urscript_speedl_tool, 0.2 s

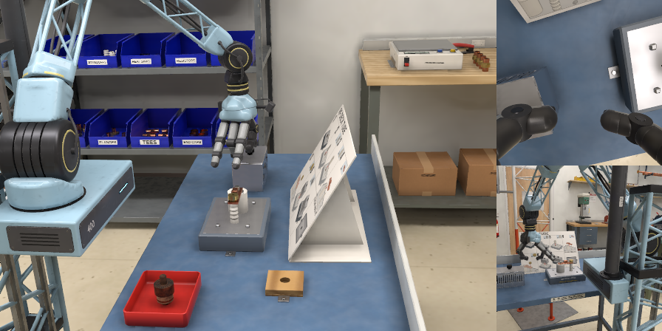R -35 580 1603, 5 100 -5, -40 -3 -92, 43, tips 0 -34 158, 30 121 160, 0 32 160, -30 125 157. Camera 1520, -1 36 93, 100 4 0

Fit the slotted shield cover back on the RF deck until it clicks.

speedl(in_tool([-0.063, -0.213, 0.003, 0.01, 0.10, -0.51]), a=5)
rq_move(184)
set_thumb([0.000, 0.000, 0.000])
set_index([0.000, 0.000, 0.000])
set_middle([0.000, 0.000, 0.000])
set_ring([0.000, 0.000, 0.000])
